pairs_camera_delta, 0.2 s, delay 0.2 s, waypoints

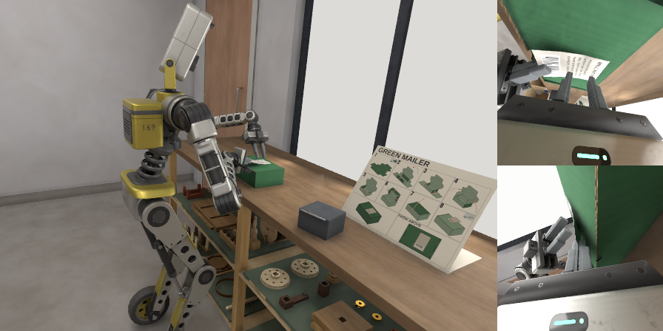R 1 -22 1521, 49 0 87, -26 96 14, 0. L 58 -47 1559, 21 95 -24, 86 -6 50, 28. Base. Camera 1330, 6 -95 -30

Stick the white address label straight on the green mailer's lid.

R: position x=-1 y=+1 z=+0 grip=-1 | L: position x=-1 y=+15 z=+5 rotation rx=-0.3 ry=-0.3 rz=+0.9 | base forward=+0 left=+0 turn_left=+0.0
